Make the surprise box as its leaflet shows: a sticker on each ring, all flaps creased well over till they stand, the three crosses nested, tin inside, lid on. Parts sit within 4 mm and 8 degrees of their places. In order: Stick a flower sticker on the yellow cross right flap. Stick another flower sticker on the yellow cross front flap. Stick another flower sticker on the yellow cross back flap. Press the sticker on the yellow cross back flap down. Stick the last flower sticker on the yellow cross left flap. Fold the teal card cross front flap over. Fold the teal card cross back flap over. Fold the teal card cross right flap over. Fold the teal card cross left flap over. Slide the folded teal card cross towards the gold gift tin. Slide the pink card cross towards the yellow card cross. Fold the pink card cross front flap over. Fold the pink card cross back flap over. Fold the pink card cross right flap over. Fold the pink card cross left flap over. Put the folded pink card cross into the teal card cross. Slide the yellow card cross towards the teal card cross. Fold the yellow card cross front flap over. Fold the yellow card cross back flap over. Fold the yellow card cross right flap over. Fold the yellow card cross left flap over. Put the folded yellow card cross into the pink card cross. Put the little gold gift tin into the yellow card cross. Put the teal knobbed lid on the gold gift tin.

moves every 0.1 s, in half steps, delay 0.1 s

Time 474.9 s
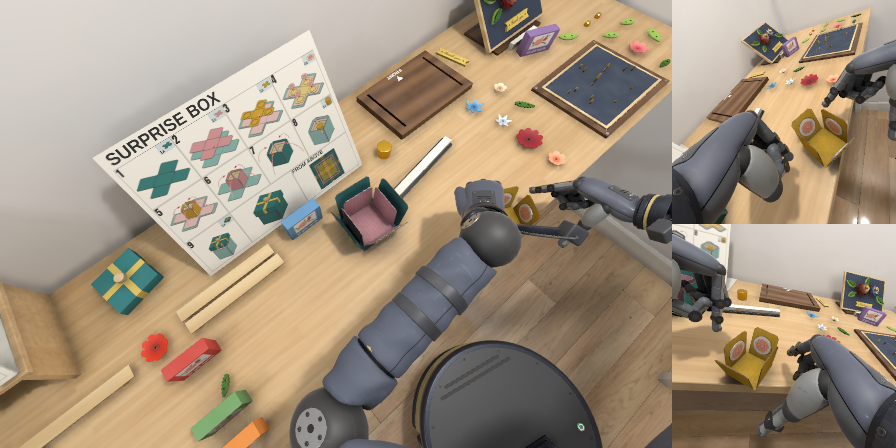C566 R600654321455589499467484593072t515488623i515605624m506544574r490540566l478539560e709602311 L566646317525597507488510401000t521456581i518452625m506457575r490460566l477461560e495616233

R498480500508474493500t500512501i500488501 L464484477504504504500
R496480502508472493500t500512500i500488500 L464484477502504504500
R496482502507472491500t500512500i500488500 L466484478502504504500
R498482502507474491500t500513500i500488500 L466484480502504504500
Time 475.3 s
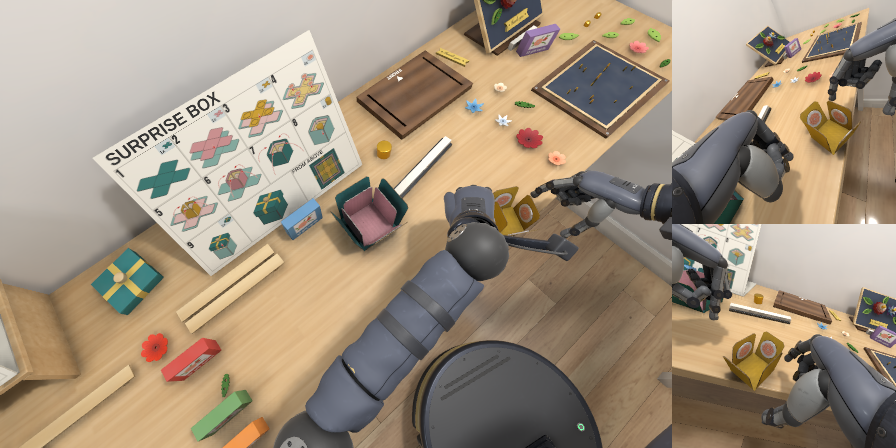C566 R600650321460592496449482584051t515501624i515591625m506544574r490540566l478539560e711597311 L559643312522597509485512402000t521456581i518452625m506457575r490460566l477461560e490613226

R498480500506474494500t500513500i500488500 L464486479502502506500
R496480500506474494500t500511500i500488500 L464486477502502506500
R496482500508474493500t500509500i500488500 L466484478504504504500
R496482502508474493500t500509500i500495500 L466484480504504504500
